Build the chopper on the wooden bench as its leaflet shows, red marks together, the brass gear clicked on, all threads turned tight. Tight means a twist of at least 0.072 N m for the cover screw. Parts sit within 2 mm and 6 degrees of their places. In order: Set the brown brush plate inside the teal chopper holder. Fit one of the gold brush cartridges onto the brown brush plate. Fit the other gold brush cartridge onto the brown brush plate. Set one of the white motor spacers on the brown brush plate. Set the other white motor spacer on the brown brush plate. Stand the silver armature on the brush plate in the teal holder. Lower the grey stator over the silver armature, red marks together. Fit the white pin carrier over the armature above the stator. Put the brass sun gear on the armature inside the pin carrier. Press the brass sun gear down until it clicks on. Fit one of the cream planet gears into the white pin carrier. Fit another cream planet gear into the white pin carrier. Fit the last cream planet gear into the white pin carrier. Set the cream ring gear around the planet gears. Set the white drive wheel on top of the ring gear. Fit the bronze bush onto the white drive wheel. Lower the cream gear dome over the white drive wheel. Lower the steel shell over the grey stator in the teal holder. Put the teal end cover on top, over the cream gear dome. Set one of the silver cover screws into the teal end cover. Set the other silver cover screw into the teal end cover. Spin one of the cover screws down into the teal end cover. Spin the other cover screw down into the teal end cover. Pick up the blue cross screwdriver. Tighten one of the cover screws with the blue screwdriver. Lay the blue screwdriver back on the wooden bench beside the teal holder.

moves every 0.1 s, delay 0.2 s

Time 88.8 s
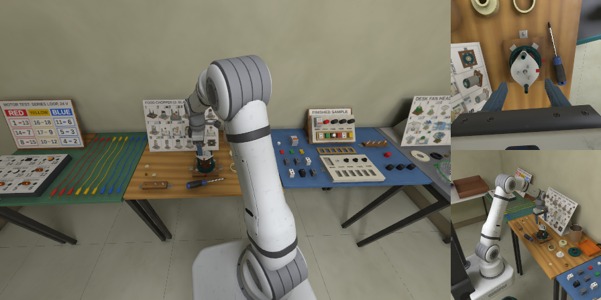C545 R465638392500600500505500400068e500532321

R451512495500493500460
R453518496500493500460
R454522496500493501464
R455524496500493501500
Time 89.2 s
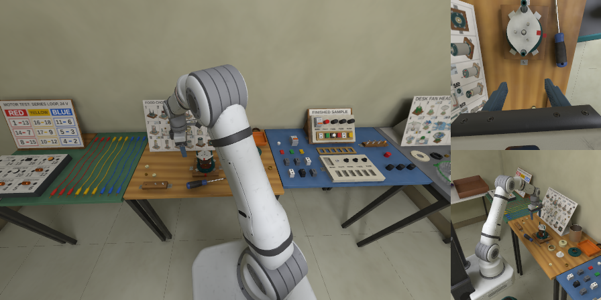C545 R444642390500600500516500401059e489538324

R455525496500493501500
R455525496500493500500
R456525496500494500500
R458524496501494501500
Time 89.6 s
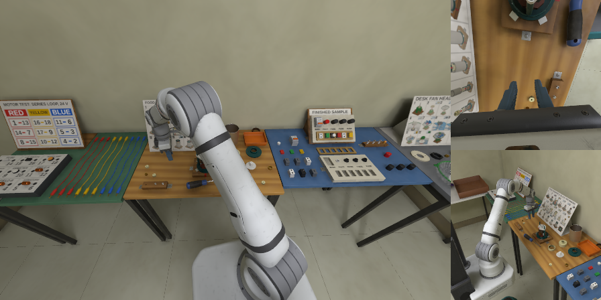C545 R425652389500600499526499403027e476549328

R463522496501494501500
R471518497500495501500
R481515499
R490511499500499500500
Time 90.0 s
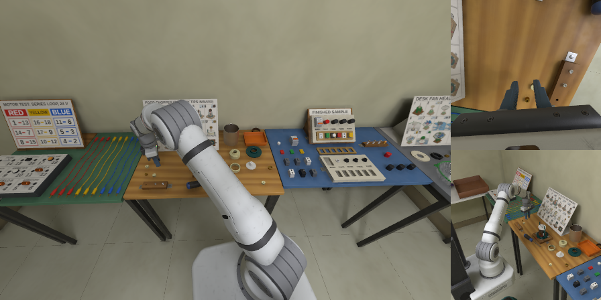C545 R409662387500600500534500406027e466560330

hold
hold
R500499501
hold
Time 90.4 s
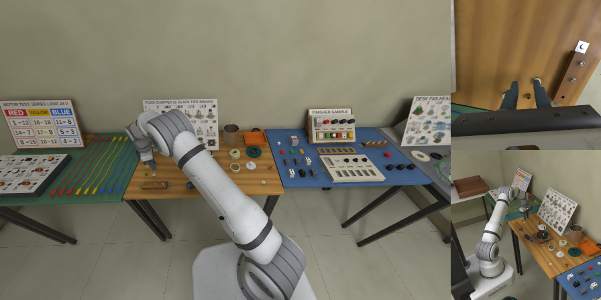C545 R405666387500600500536499407027e464563330

R500500500
R499501499500499501500
R494503497501495501500
R488507495501491500500
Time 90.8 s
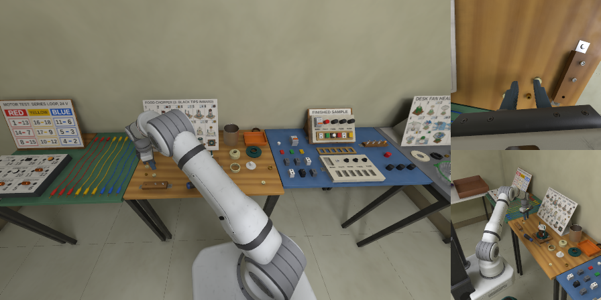C545 R405666387500600500536500407027e464563330

R483512493500486500500
R480515492500484500500
R481516492500485500500
R484515493500488500500
